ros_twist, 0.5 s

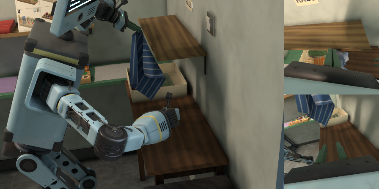R 473 -130 157, 4 92 -39, 100 -4 1, 30. L 424 177 452, 79 15 -60, -6 -95 -31, 2. Base. Camera 252 -1578 994, 8 89 -45, 99 -13 -8

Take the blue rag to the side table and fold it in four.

right_twist: {linear: {x: 0.007, y: 0.059, z: -0.002}, angular: {x: 0.25, y: -0.01, z: 0.07}}
right_gripper: {position: 0.030}
left_twist: {linear: {x: 0.003, y: -0.044, z: -0.105}, angular: {x: 0.24, y: 0.25, z: -0.01}}
left_gripper: {position: 0.002}
cmd_vel: {linear: {x: 0.000, y: 0.000}, angular: {z: 0.000}}
